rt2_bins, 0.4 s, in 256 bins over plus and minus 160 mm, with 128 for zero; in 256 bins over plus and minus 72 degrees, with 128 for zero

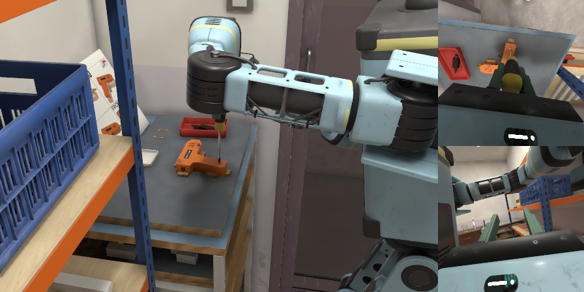R 275 34 1120, 10 90 42, 99 -11 1, 52. L 460 25 1074, 1 3 -100, -11 99 3, 29. Base. Camera 15 989 1571, 36 -79 -49, -91 -42 0

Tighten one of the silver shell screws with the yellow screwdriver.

0 128 128 128 128 128 128 134 127 126 128 128 129 82 255 128 128 128
